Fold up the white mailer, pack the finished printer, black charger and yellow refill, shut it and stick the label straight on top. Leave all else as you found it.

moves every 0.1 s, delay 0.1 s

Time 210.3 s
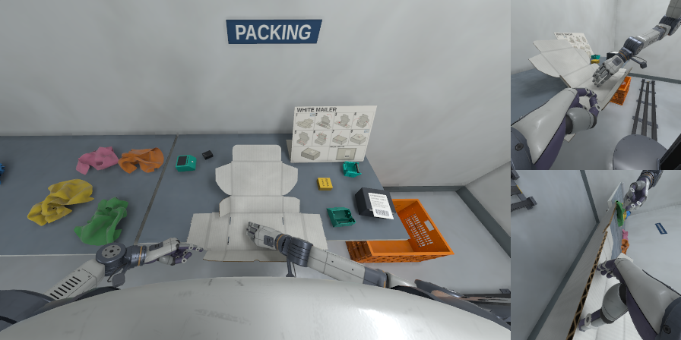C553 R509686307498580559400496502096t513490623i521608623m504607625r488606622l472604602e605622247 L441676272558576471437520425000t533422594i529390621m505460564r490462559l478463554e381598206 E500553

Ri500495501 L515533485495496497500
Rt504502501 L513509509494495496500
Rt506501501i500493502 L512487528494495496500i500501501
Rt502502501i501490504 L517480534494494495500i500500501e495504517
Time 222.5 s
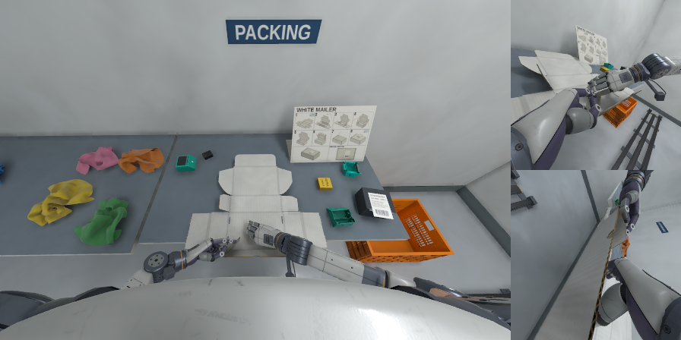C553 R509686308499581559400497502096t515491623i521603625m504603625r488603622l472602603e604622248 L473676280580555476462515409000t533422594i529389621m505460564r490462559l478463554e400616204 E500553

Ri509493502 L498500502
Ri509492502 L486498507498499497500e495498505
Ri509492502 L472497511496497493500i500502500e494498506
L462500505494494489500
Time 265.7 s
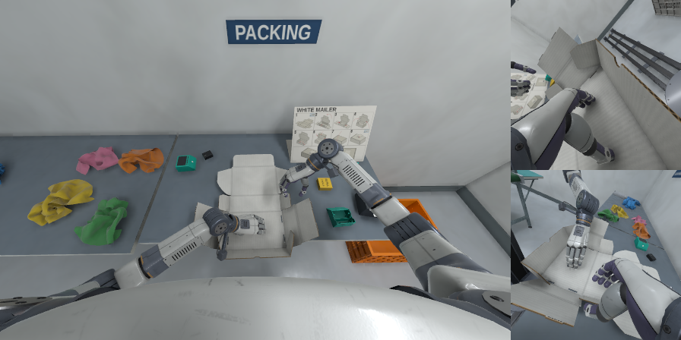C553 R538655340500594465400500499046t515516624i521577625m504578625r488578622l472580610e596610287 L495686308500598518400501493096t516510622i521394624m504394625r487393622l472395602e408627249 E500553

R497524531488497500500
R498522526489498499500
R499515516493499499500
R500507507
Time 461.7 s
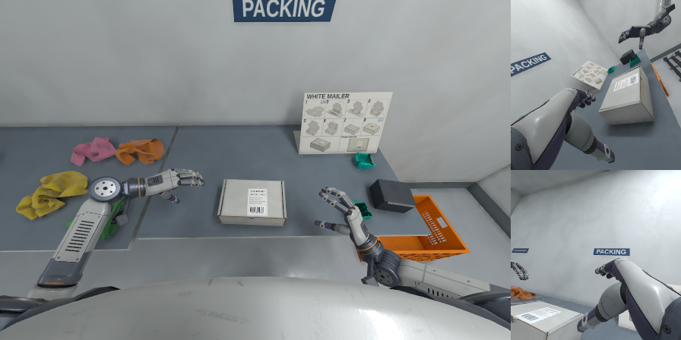C553 R553626307425532558501413550096t515489623i521600626m504604626r488604621l472603603e638580232 L441634325542588521421547460096t515512623i521394624m504394625r487393621l472396602e391617230 E500553

done
